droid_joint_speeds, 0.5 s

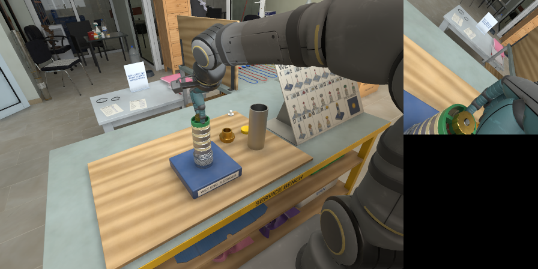R joints 30 -11 40 110 -10 47 29, 458 69 996, -2 0 -100, 97 -23 -2, 21, tips 12 16 104, 12 63 105, 6 36 60. Torso joints 429. Base. Camera 7 295 1273, 74 -37 -56, -49 -87 -7

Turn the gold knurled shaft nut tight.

[-0.32, 0.41, -0.69, -0.36, 1.17, 0.63, -2.67, 0.73, 0.000, 0.000, 0.000, 0.000, 0.000, 0.000, 0.000, 0.000, 0.000, 0.000, 0.000, 0.000, 0.000]
